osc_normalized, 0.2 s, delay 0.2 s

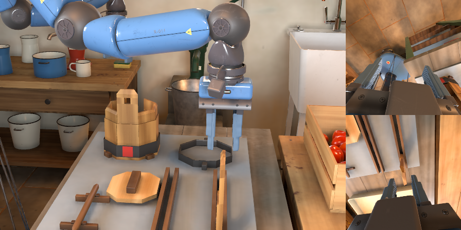R 404 -678 226, 0 0 -100, 82 -57 0, 36. L 545 157 203, 0 0 -100, 34 -94 0, 94. Base. Camera -122 -1425 603, 46 82 -34, 88 -48 1

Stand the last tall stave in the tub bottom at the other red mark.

[0.005, 0.005, -0.051, 0.000, 0.000, 0.000, 0.23, 0.000, 0.000, 0.000, 0.000, 0.000, 0.000, -1.00, 0.000, 0.000, 0.000]
